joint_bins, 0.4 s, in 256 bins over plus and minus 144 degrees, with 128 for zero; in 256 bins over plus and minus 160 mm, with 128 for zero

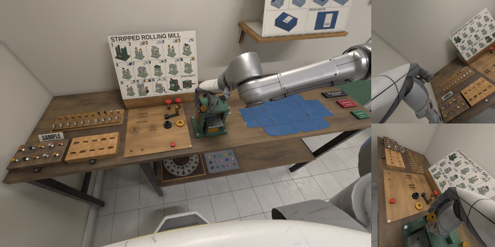R joints 83 74 -96 137 48 -44 59, 534 -154 175, -1 -2 -100, 76 66 -1, 21, tips 16 33 134, 26 70 135, 7 70 135, -11 46 60. L joints -2 89 48 122 95 -97 32, 435 516 446, 0 0 -100, -100 0 0, 104, tips 9 10 133, 25 -112 135, 6 -113 135, -11 -113 131. Torso joints 718. Base. Head -9 51. Camera 128 -12 603, 61 -10 -78, -16 -99 0

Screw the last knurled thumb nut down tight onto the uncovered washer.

139 126 121 120 170 139 73 66 128 125 128 128 129 128 128 130 128 128 126 131 128 128 128 128 128 128 128 255 128 128 128 128 128 128 128 128 128 128 128 128 128 128 128 128 128 128
